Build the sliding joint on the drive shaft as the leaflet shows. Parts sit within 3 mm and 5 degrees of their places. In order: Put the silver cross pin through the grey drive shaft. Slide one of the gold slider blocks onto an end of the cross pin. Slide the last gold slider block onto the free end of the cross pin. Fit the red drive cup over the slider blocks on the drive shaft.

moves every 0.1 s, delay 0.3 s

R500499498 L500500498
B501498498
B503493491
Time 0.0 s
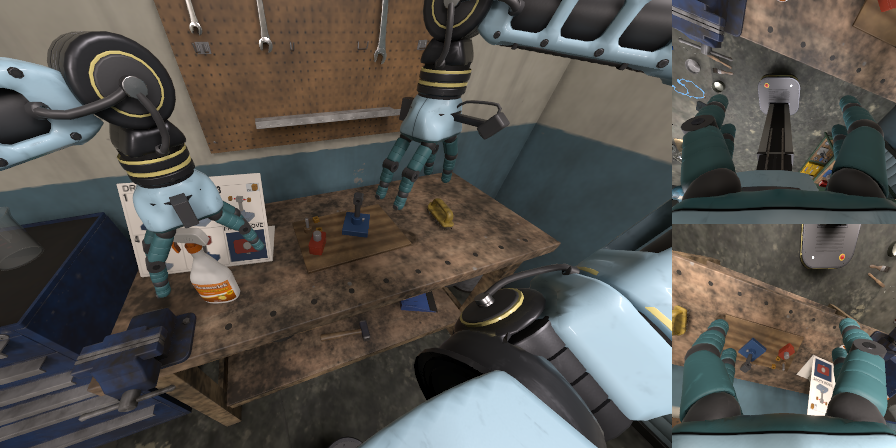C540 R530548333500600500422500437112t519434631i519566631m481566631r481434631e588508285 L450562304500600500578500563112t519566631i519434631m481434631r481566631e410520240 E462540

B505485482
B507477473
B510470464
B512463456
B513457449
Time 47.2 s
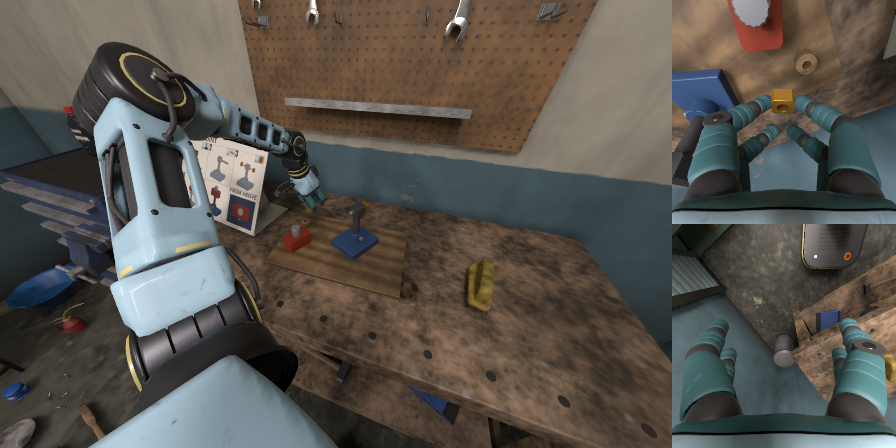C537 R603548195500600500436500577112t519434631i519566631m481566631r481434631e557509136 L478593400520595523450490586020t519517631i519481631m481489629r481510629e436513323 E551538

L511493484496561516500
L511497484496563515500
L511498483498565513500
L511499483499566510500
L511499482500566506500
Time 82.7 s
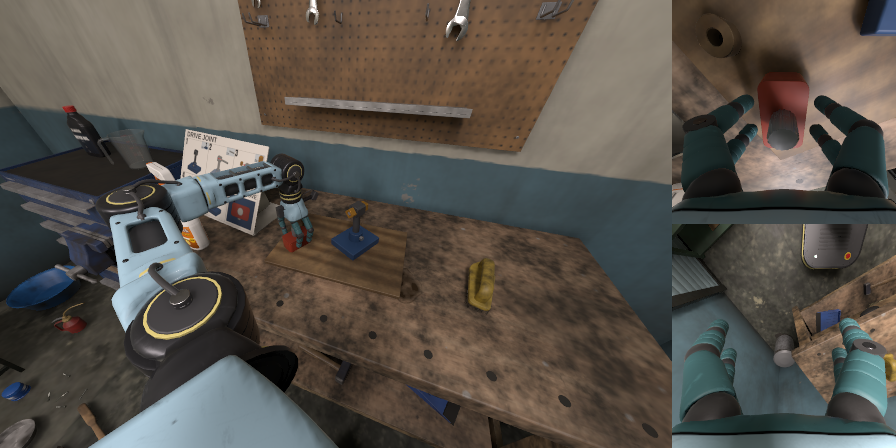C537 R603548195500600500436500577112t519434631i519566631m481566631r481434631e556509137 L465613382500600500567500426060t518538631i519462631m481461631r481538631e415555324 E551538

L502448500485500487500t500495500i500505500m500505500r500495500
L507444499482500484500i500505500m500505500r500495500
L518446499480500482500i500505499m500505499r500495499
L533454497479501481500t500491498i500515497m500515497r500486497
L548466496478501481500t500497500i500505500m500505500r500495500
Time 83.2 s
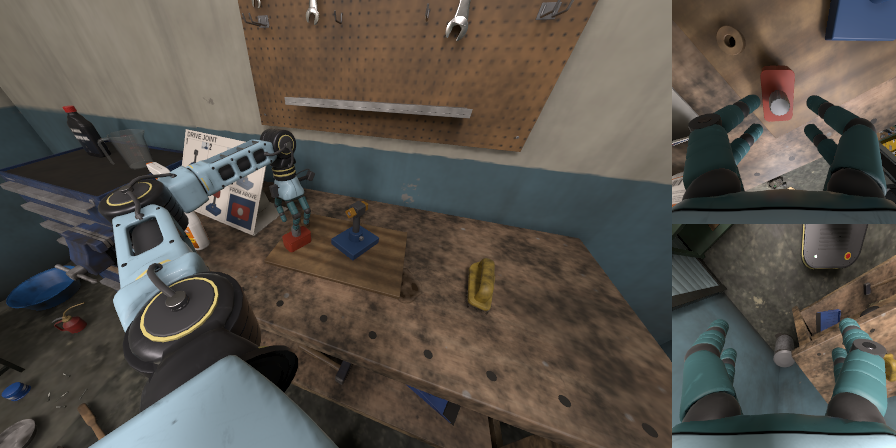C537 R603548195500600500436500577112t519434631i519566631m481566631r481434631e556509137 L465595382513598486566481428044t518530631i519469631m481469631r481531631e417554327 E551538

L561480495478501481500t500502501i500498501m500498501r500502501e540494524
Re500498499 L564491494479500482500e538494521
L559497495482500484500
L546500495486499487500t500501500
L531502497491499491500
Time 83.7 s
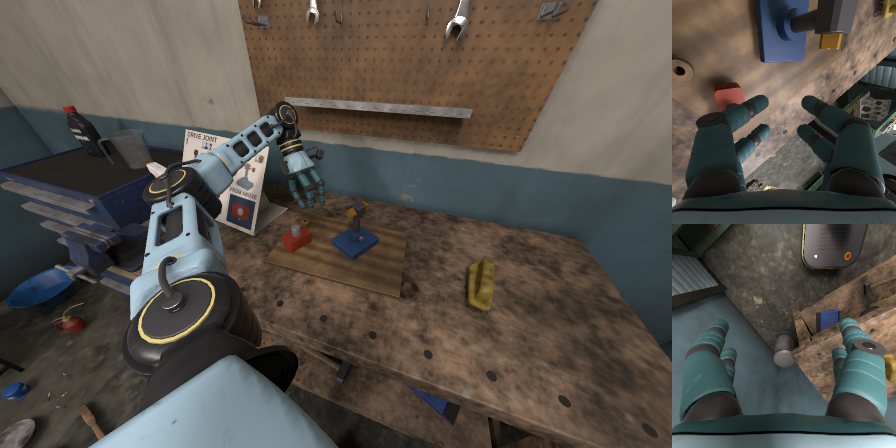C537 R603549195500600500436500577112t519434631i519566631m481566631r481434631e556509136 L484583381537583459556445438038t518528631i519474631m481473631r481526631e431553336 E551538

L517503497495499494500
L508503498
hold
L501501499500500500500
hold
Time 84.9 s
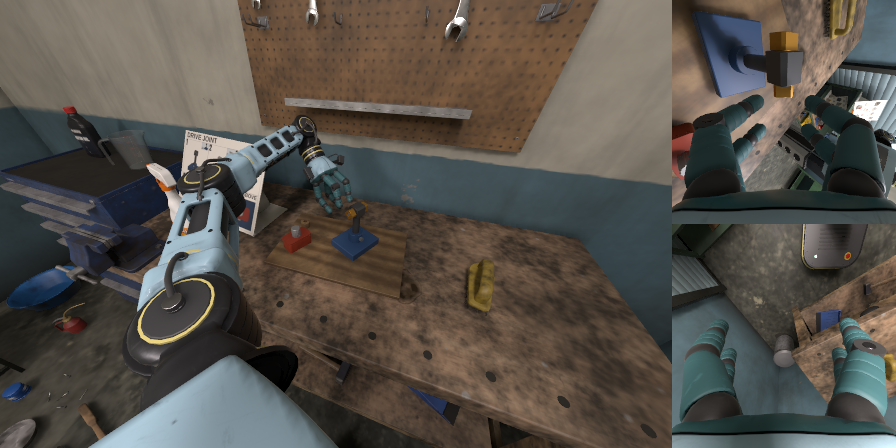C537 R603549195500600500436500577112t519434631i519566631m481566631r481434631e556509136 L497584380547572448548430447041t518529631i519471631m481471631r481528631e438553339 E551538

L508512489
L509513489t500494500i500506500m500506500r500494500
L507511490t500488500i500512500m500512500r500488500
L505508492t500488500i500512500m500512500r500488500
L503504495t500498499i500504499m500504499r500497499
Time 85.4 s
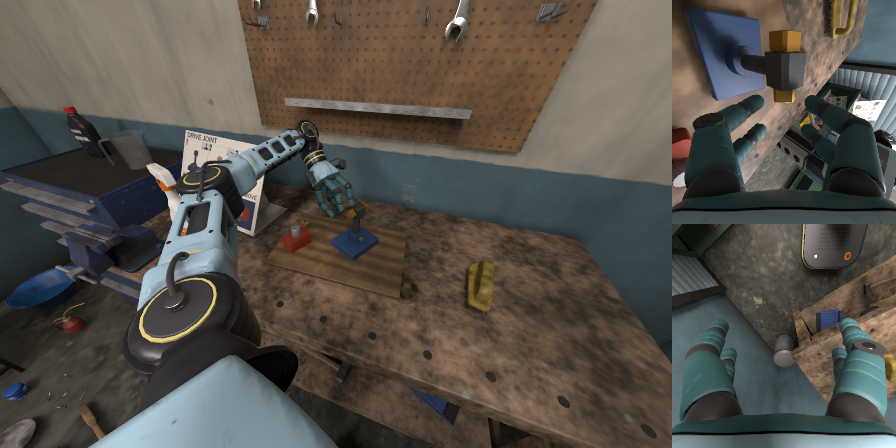C537 R603549195500600500436500577112t519434631i519566631m481566631r481434631e556509136 L500587377547571447548429448041t518529631i519471631m481471631r481528631e437554339 E551538

Lt500495498i500509497m500508497r500492497
Lt500492497i500513495m500511496r500488496
Lm500512496r500488496
Li500512496
Lm500504499
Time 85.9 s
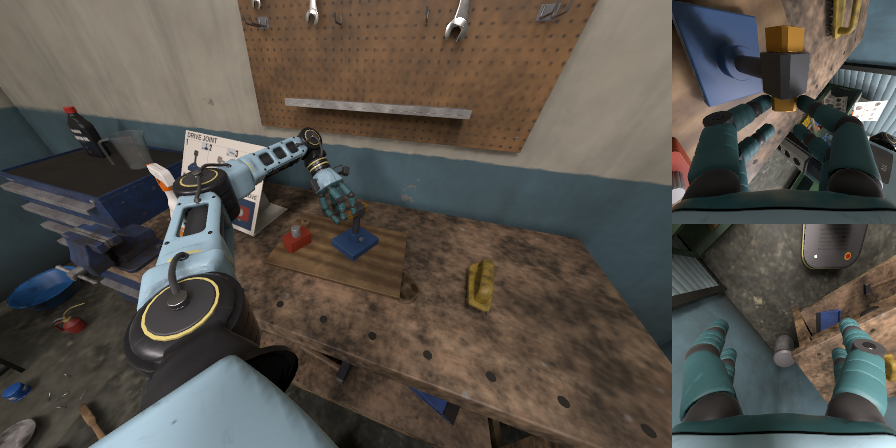C537 R603549195500600500436500577112t519434631i519566631m481566631r481434631e556509136 L501590375547571448547429448021t518519630i519482630m481483630r481517630e436555338 E551538

hold
Lr500499500
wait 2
L500499498502500502500
L500499498504500504500
L500498498507500506500
L501498498509500508500
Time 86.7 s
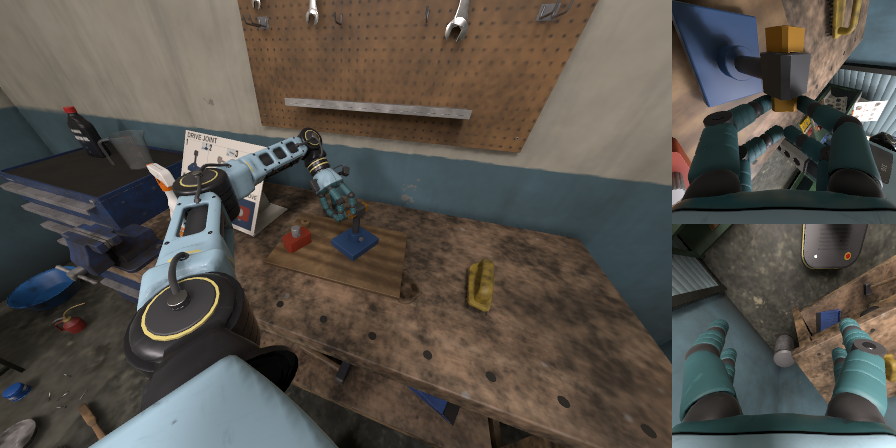C537 R603549195500600500436500577112t519434631i519566631m481566631r481434631e556509136 L502590375547571448548430447019t518518630i519483630m481493627r481507627e436555338 E551538

L501498498511500509500
L501498498512500510500
L501498497512500511500
L501498497512500511500
L501498497512500510500
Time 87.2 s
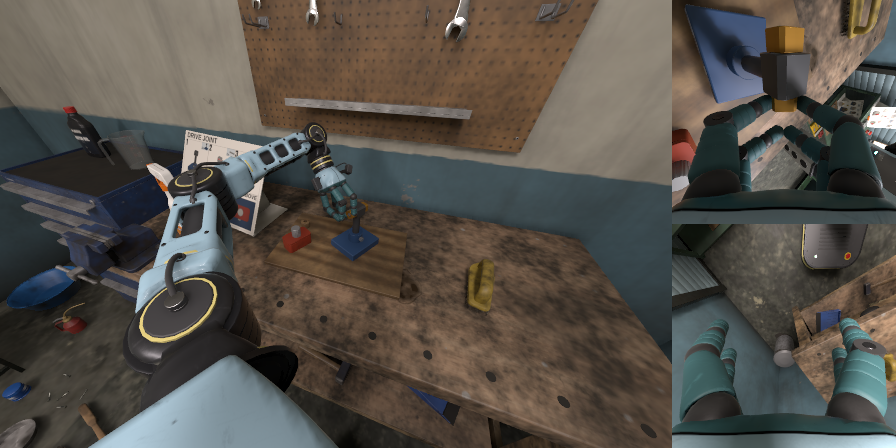C537 R603549195500600500436500577112t519434631i519566631m481566631r481434631e556509136 L502590375539581457555442440019t518518630i519483630m481493627r481507627e434554338 E551538

L501498498512500510500
L501498498512500510500
L501498498512500510500
L501499497511500511500
L501499497511500511500
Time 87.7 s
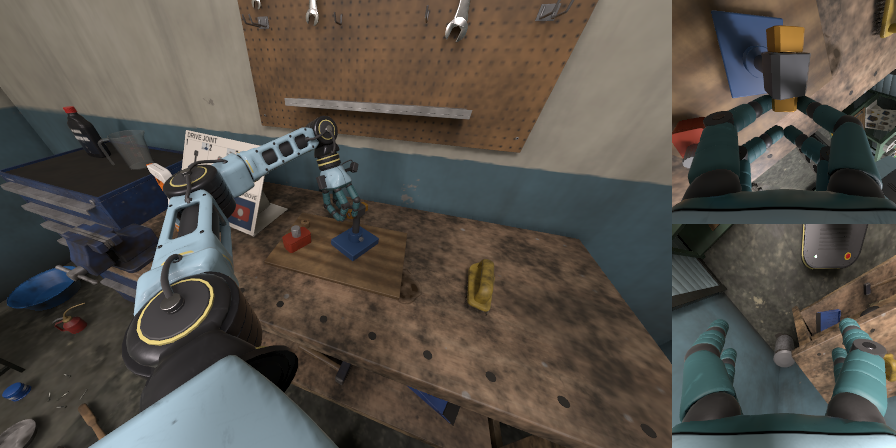C537 R603549195500600500436500577112t519434631i519566631m481566631r481434631e556509136 L502590375526592471562461432019t518518630i519483630m481493627r481507627e434553338 E551538

L501499497511500511500
L501499497512500510500
L501499497512500510500
L501499497512500510500
L501499498510500509500
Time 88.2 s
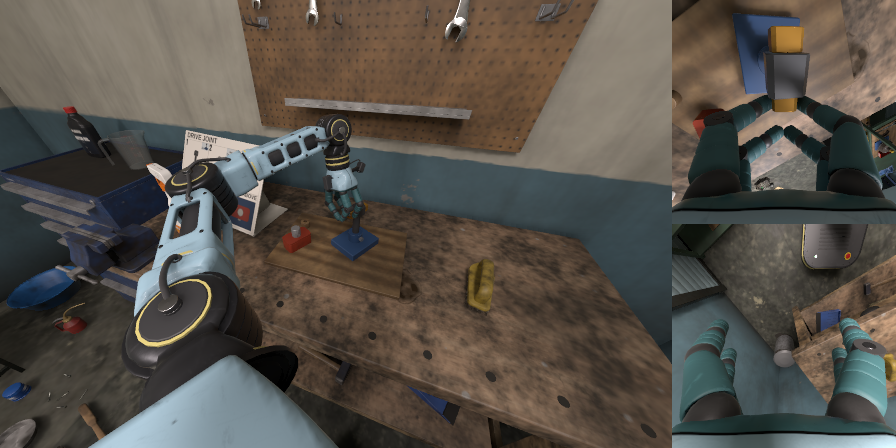C537 R603549195500600500436500577112t519434631i519566631m481566631r481434631e556509136 L502590375512598486566482427019t518518630i519483630m481493627r481507627e435552338 E551538

L501499498508500507500t500494499i500509498
Lt500498499i500503499
Lt500501500i500499500m500499500r500501500
Lt500504500i500497500m500497501r500503501
Lt500505500i500495500m500494501r500506501
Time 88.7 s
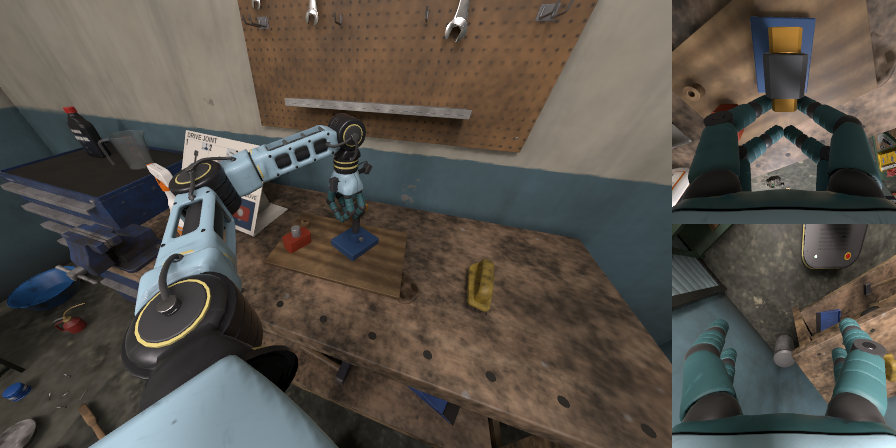C537 R603549195500600500436500577112t519434631i519566631m481566631r481434631e556509136 L502590375501600500568499426020t518518630i519482631m481493627r481507627e436552339 E551538

Lt500512501i500488500m500483503r500517503
Lt500509501i500490500m500482503r500518503
Li500493500m500485502r500516502
Lm500491501
Lm500495501r500505501
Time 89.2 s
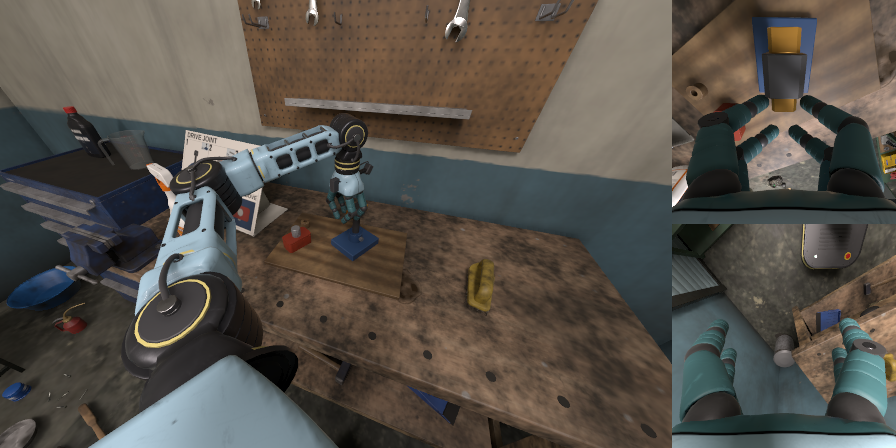C537 R603549195500600500436500577112t519434631i519566631m481566631r481434631e556509136 L502590374500600500568500426040t518529631i519472631m481480630r481520630e437552339 E551538

hold
hold
L499497499m500499500r500501500
L499494499
L500489499
L500484499
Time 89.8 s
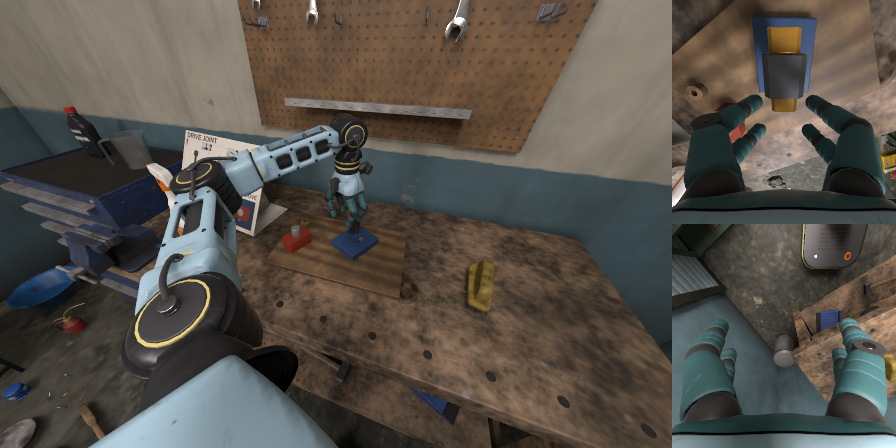C537 R603549195500600500436500577112t519434631i519566631m481566631r481434631e556509136 L502590374500600500568500426044t518530631i519470631m481471631r481529631e437552339 E551538

L500481499
L500480499
L500483499
L499487499
hold
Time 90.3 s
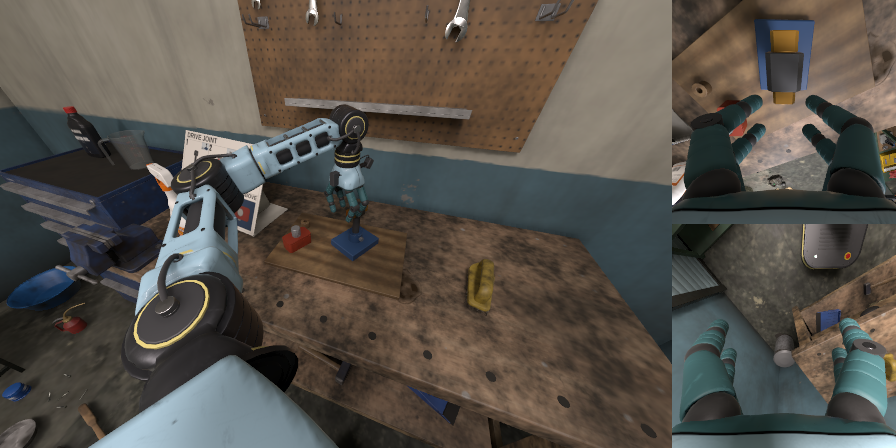C537 R603549195500600500436500577112t519434631i519566631m481566631r481434631e556509136 L502584375500600500568500426044t518530631i519470631m481470631r481530631e438551339 E551538

L499496499
hold
hold
hold
L495493500t500509500i500491500m500491500r500509500
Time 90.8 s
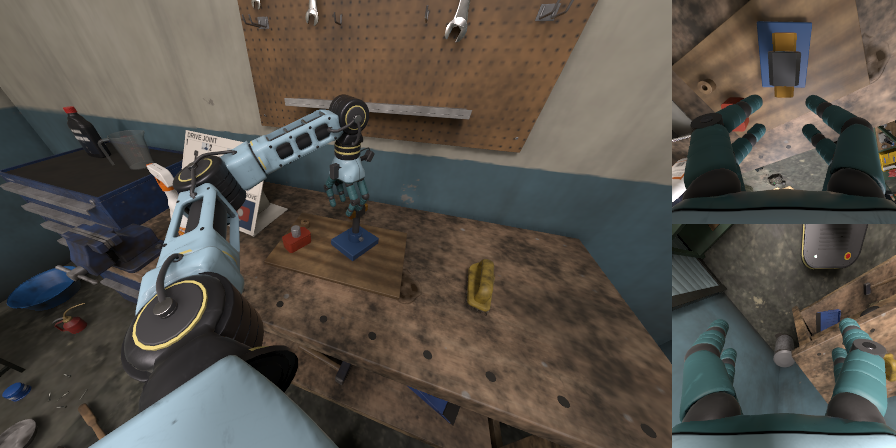C537 R603549195500600500436500577112t519434631i519566631m481566631r481434631e556509136 L502581375500600500568500426044t518530631i519470631m481470631r481530631e439550339 E551538

L489489501
L478488504
L466493506
L452497509500501501500m500498500
L442499511
L436500513
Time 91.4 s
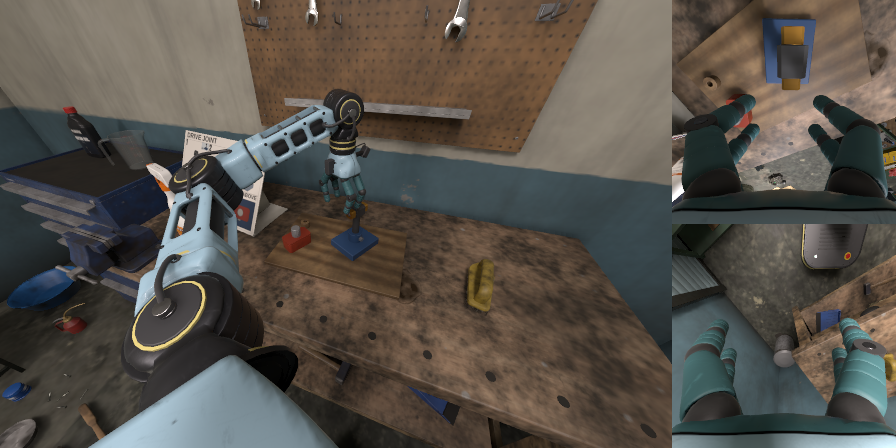C537 R603549195500600500436500577112t519434631i519566631m481566631r481434631e556509136 L497578376500600500568500426061t518539631i519462631m481462631r481538631e435550338 E551538

L436503513
L444512511
L454522509e475510482
Re500501501 L468535506e480512484
L479544503
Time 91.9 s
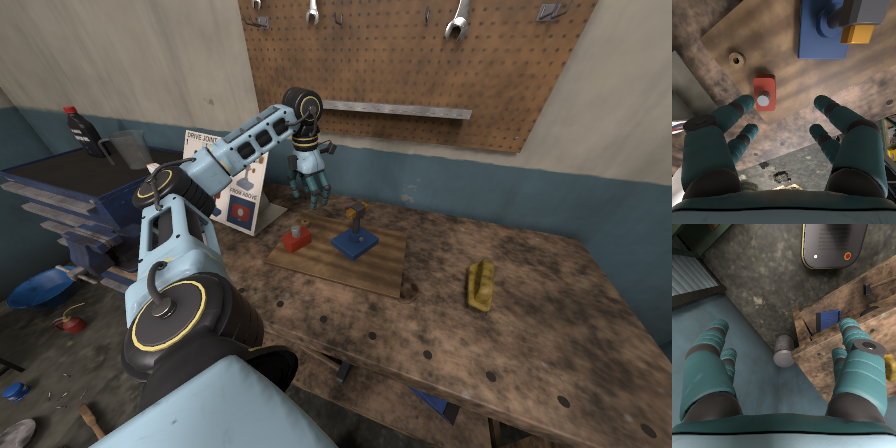C537 R603549195500600500436500577112t519434631i519566631m481566631r481434631e556509136 L473579381500600500567500426061t518539631i519461631m481461631r481539631e423553331 E551538

L489546501
L495543499
L498534499
L499526499
L499517498
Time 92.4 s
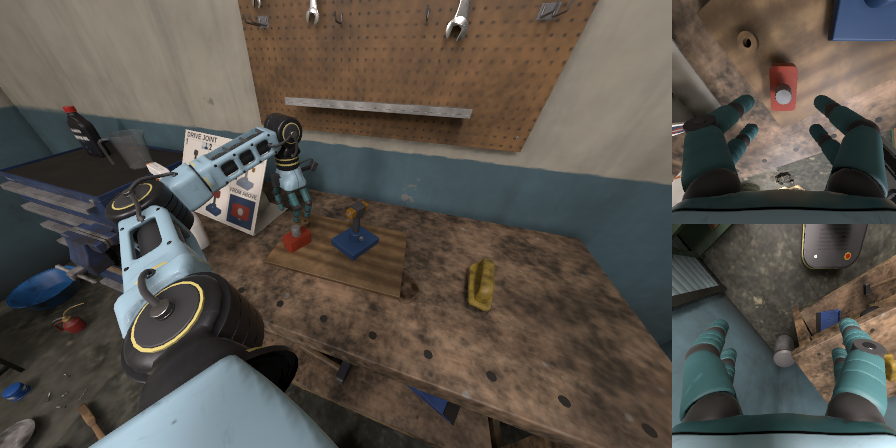C537 R603548195500600500436500577112t519434631i519566631m481566631r481434631e556509137 L465595382499600500567500426061t518539631i519461631m481461631r481539631e417556326 E551538

L500510498
L500505498
L500502499
hold
hold
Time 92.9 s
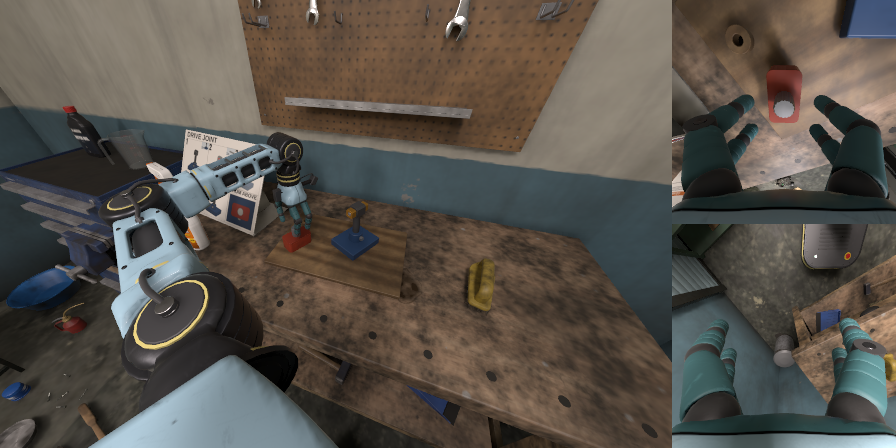C537 R603548195500600500436500577112t519434631i519566631m481566631r481434631e556509137 L465602382499600500567500426061t518539631i519461631m481461631r481539631e415556325 E551538

L500499499500501500500
hold
hold
hold
L499503499
L499507499
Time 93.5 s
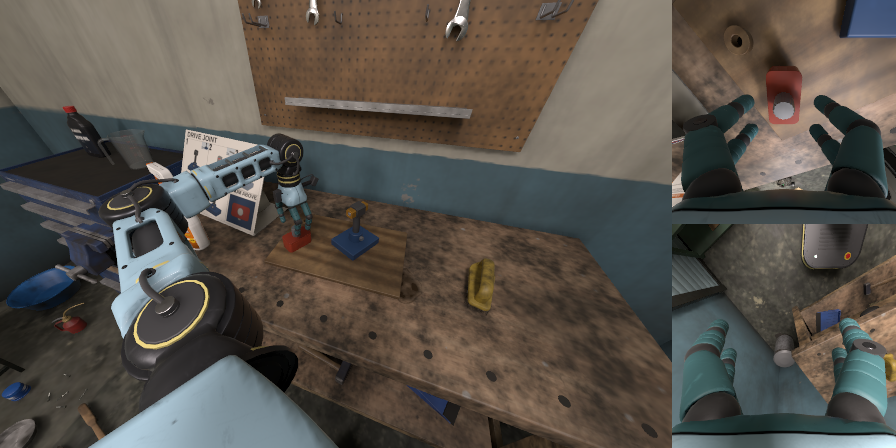C537 R603548195500600500436500577112t519434631i519566631m481566631r481434631e556509137 L465603382499600500566500425061t518539631i519461631m481461631r481539631e415556325 E551538

L499516499
L500522499501500499500
L500527499
L500529498t500494500i500506500m500506500r500494500
L500524499t500488500i500512500m500512500r500488500
L499518499i500512500m500512500r500488500
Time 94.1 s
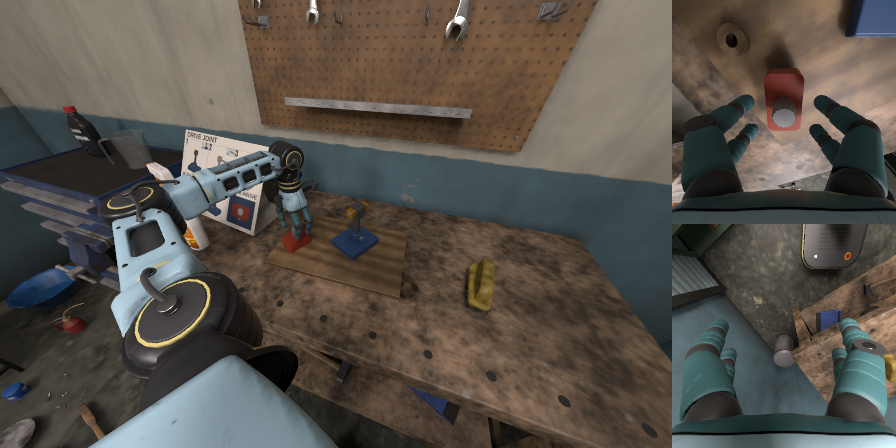C537 R603548195500600500436500577112t519434631i519566631m481566631r481434631e556509137 L465609382500600500566500425061t518539631i519461631m481461631r481539631e415556324 E551538

Lt500498499i500504499m500504499r500496499
L499504499t500492498i500514497m500514497r500486497
Lt500483495i500526492m500526492r500474492
Lt500478493i500533488m500532488r500467488
hold
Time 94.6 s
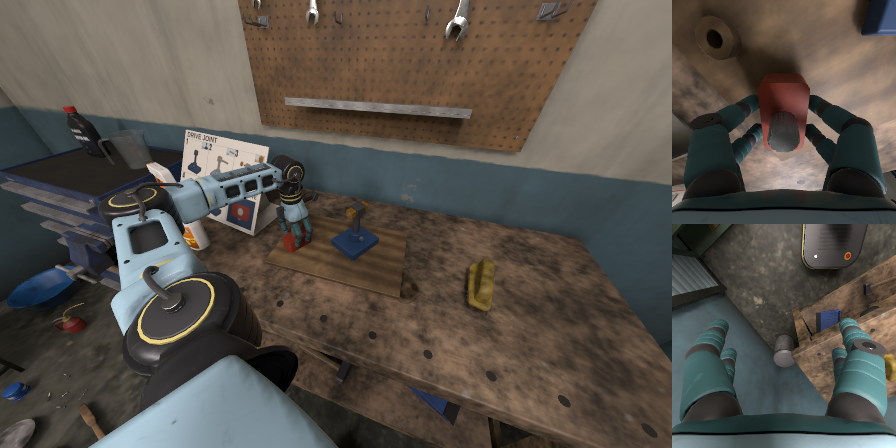C537 R603548195500600500436500577112t519434631i519566631m481566631r481434631e556509137 L465616383500600501566500425044t518530631i519470631m481470631r481530631e415557324 E551538

Lm500531488
hold
Li500532488
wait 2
L499495499
L499488499
L500476499
L500465499
L500456498e503501501
L501449498
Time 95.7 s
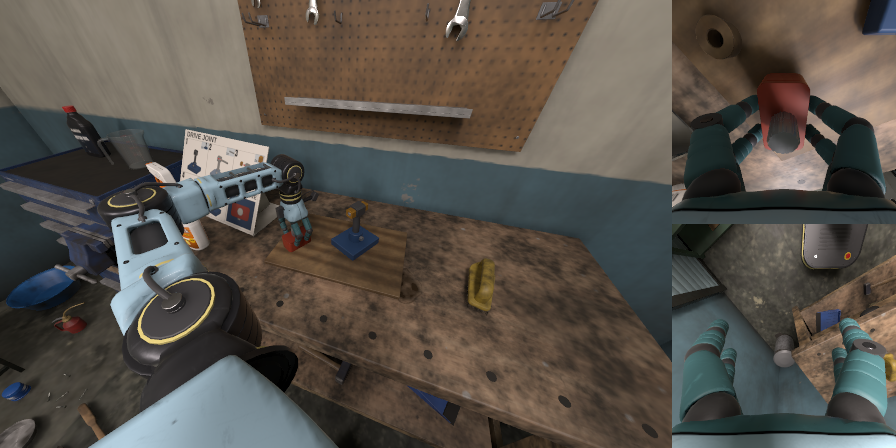C537 R603548195500600500436500577112t519434631i519566631m481566631r481434631e556509136 L464614382500600500566500425041t518528630i519471631m481472631r481529631e415556324 E551538

L502444498
L504441499
L512440499500499500500
L523440498
L539447497
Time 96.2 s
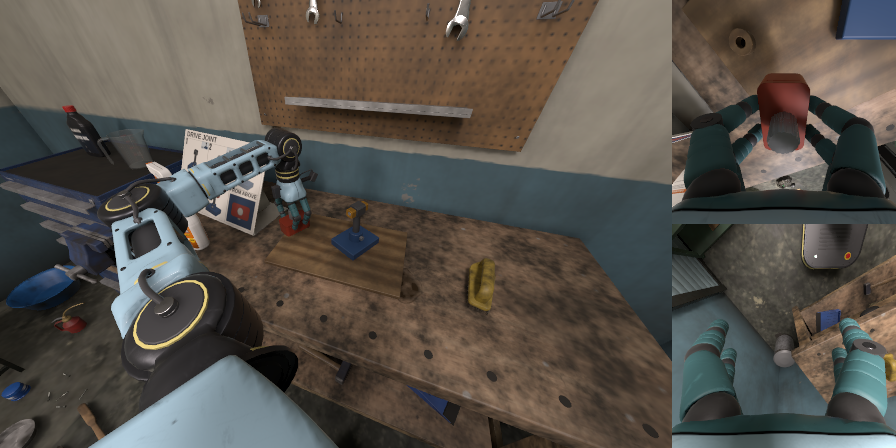C537 R603548195500600500436500577112t519434631i519566631m481566631r481434631e556509136 L465595382500600501566500425041t518528630i519471631m481472631r481529631e416556325 E551538

L552456497
L564470497e544483525
L570482497e546482523
L571490497
L568495497500499500500
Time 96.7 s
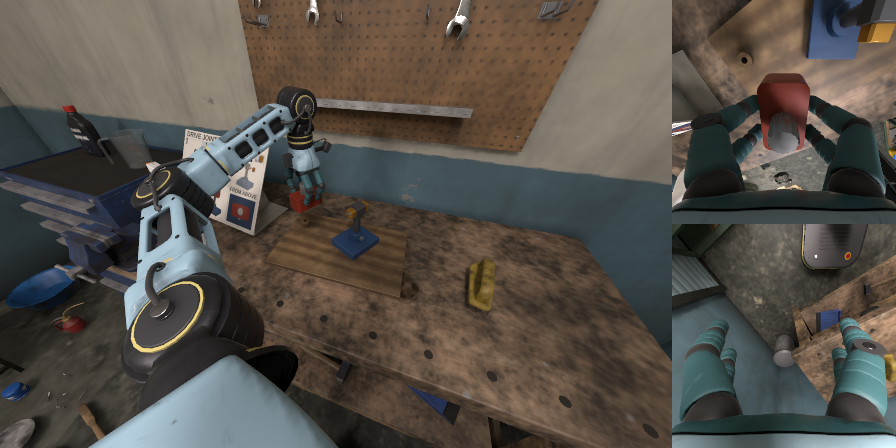C537 R603548195500600500436500577112t519434631i519566631m481566631r481434631e556509136 L480576383500600500567500426041t518528630i519471631m481472631r481529631e429551334 E551538

L560498497
L549500497
L534501498
L520502498
L509502498
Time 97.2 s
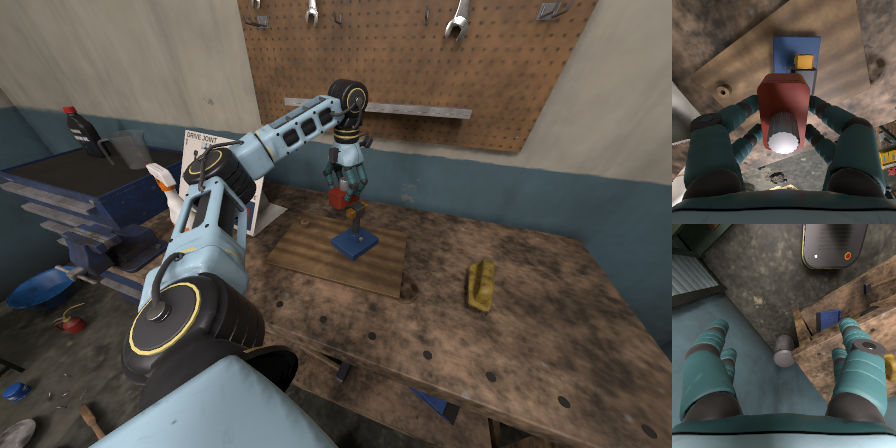C537 R603549195500600500436500577112t519434631i519566631m481566631r481434631e556509136 L505575382500600499568500426041t518528630i519471631m481472631r481529631e447546341 E551538

L503502498
hold
hold
hold
hold
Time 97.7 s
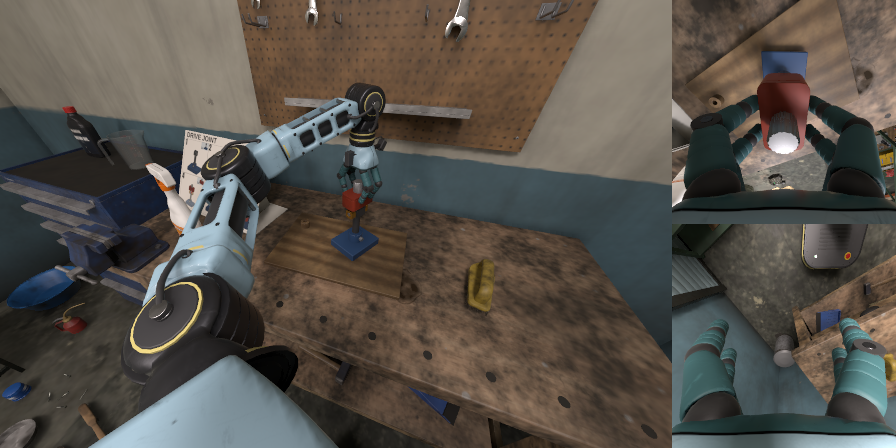C537 R603549195500600500436500577112t519434631i519566631m481566631r481434631e556509136 L511577382500600500568500426041t518528630i519471631m481472631r481529631e450546342 E551538

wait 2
L499497498501501500500
L499499498
L499501497
L499504497
L499506498
L499508498
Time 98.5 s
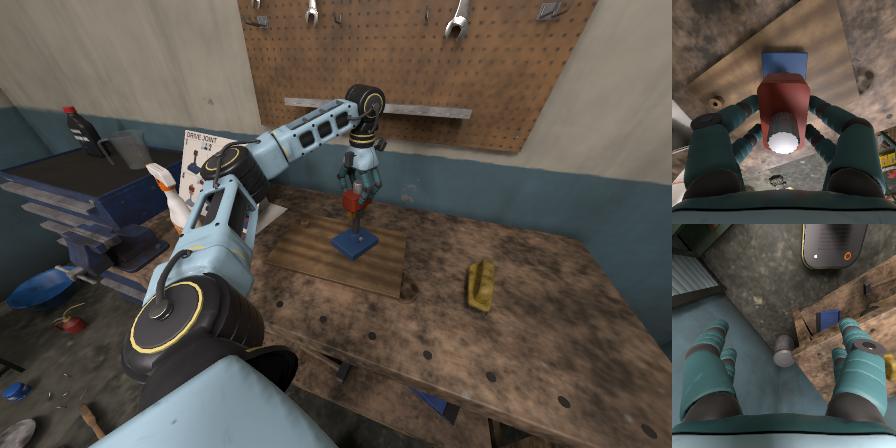C537 R603549195500600500436500577112t519434631i519566631m481566631r481434631e556509136 L511578382500600500567500426041t518528630i519471631m481472631r481529631e450546342 E551538

L499508498
L500507498t500481495
L500504498
L500502498
hold
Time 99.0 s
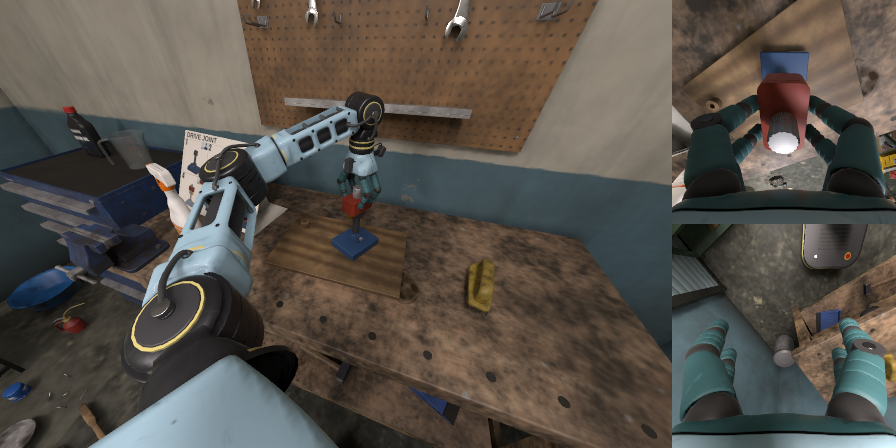C537 R603549195500600500436500577112t519434631i519566631m481566631r481434631e556509136 L511582382500600500567500426041t518528630i519471631m481472631r481529631e449548342 E551538

L499498499
hold
hold
hold
L500500498
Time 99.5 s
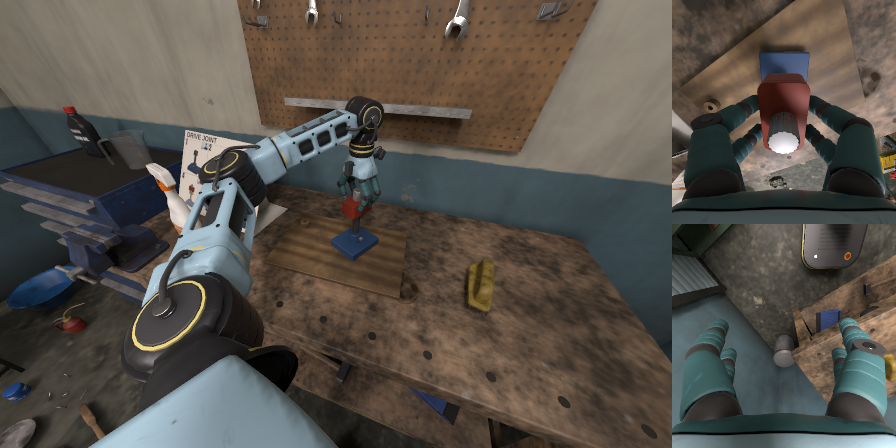C537 R603549195500600500436500577112t519434631i519566631m481566631r481434631e556509136 L511583382500600500567500426041t518528630i519471631m481472631r481529631e448548342 E551538

L500503498
L500506497
L499508498t500485496i500525492m500524492r500475492
L499506498t500495499i500509498m500508498r500491498
L499503498t500501500i500499500m500499500r500501500
Lt500503500i500497500m500497500r500503500
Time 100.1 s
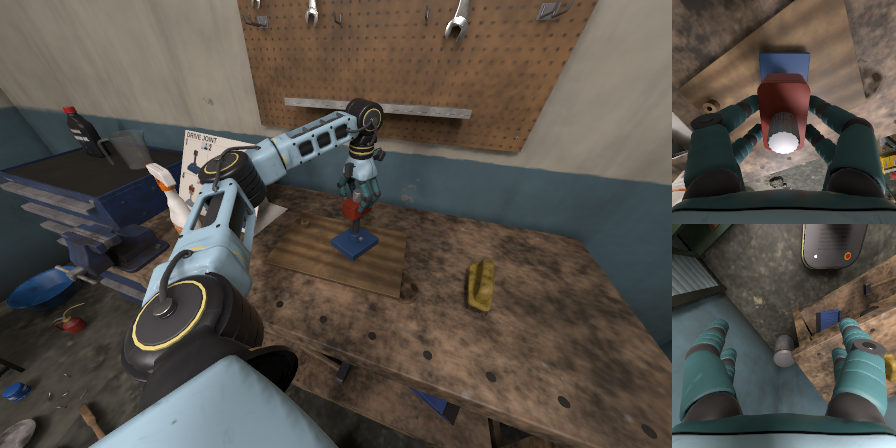C537 R603549195500600500436500577112t519434631i519566631m481566631r481434631e556509136 L511585382500600500567500426041t518528630i519471631m481472631r481529631e448549342 E551538

Lt500505500i500495500m500495500r500505500
Lt500512500i500489500m500489500r500512500
Li500489500m500489500r500510500
Lt500507500i500493500m500493500
Li500498500
